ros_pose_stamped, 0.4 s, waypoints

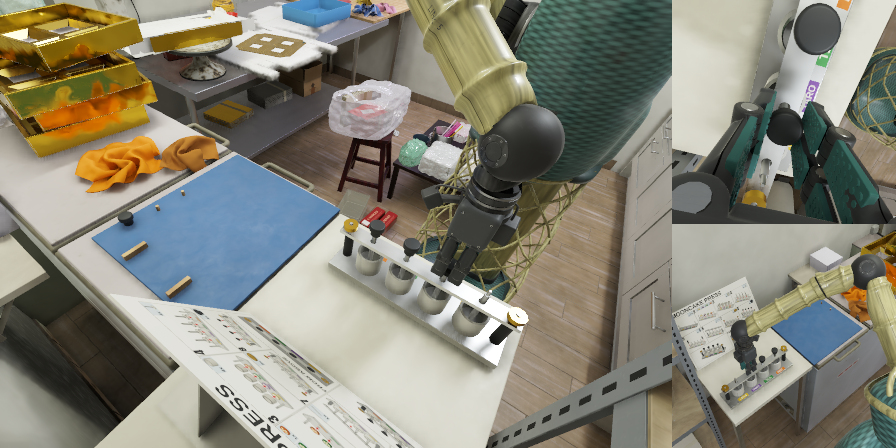R 699 38 146, 0 -1 -100, -100 -9 0, 26. Camera 1092 81 567, -56 -42 -72, -65 76 7
pose: {position: {x: 0.6987, y: 0.0379, z: 0.1456}, orientation: {x: 0.740, y: -0.673, z: 0.001, w: 0.003}}
gripper: {position: 0.0261}

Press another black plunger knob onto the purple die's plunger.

pose: {position: {x: 0.6984, y: 0.0380, z: 0.1340}, orientation: {x: 0.740, y: -0.673, z: 0.001, w: 0.004}}
gripper: {position: 0.0001}
